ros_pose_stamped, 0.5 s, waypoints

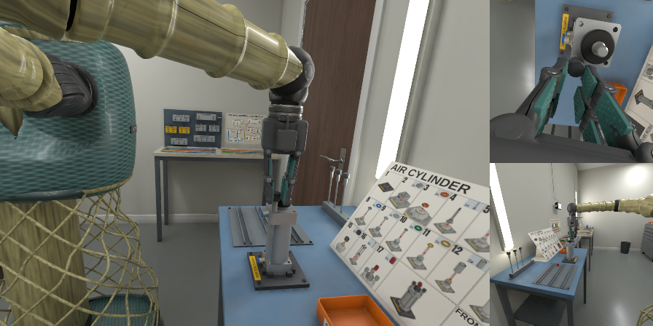R 611 -444 219, 0 0 -100, 99 -16 0, 20. Base. Camera 471 -862 376, 16 96 -22, 99 -15 6
pose: {position: {x: 0.6109, y: -0.4444, z: 0.2193}, orientation: {x: -0.763, y: -0.647, z: 0.003, w: 0.000}}
gripper: {position: 0.0197}
base: {forward: 0.0000, left: 0.0000, turn_left: 0.000}

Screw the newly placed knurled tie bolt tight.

pose: {position: {x: 0.5983, y: -0.4341, z: 0.2197}, orientation: {x: -0.977, y: -0.212, z: 0.002, w: 0.001}}
gripper: {position: 0.0117}
